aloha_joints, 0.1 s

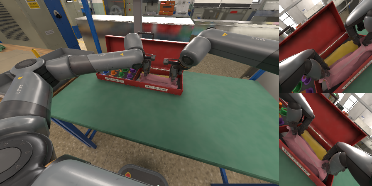R joints 95 61 -78 96 -105 67 -125, 596 -56 89, 1 0 -100, 99 11 0, 0, tips 16 41 122, 24 53 124, 6 51 123, -14 43 57. L joints 74 65 -64 114 64 -69 60, 618 100 87, 0 -5 -100, -98 19 -1, 0, tips 16 -40 124, 24 -51 125, 6 -50 124, -14 -43 56. Torso joints 461. Base. Head 14 46. Camera 128 20 417, 68 17 -72, 25 -97 0
[1.299, 1.129, -1.109, 1.992, 1.112, -1.203, 1.050, 0.00, 0.016, -0.040, 0.124, 0.024, -0.051, 0.125, 0.006, -0.050, 0.124, -0.014, -0.043, 0.056, 1.652, 1.056, -1.359, 1.683, -1.828, 1.178, -2.179, 0.00, 0.016, 0.041, 0.122, 0.024, 0.053, 0.124, 0.006, 0.051, 0.123, -0.014, 0.043, 0.057, 0.461, 0.000, 0.000, 0.000, 0.249, 0.798]

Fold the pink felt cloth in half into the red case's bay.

[1.307, 1.116, -1.109, 1.969, 1.130, -1.210, 1.036, 0.00, 0.023, -0.082, 0.101, 0.022, -0.028, 0.114, 0.006, -0.033, 0.113, -0.013, -0.043, 0.056, 1.651, 1.043, -1.359, 1.657, -1.815, 1.183, -2.199, 0.00, 0.022, 0.075, 0.103, 0.022, 0.033, 0.114, 0.006, 0.035, 0.114, -0.013, 0.043, 0.057, 0.461, 0.000, 0.000, 0.000, 0.249, 0.798]
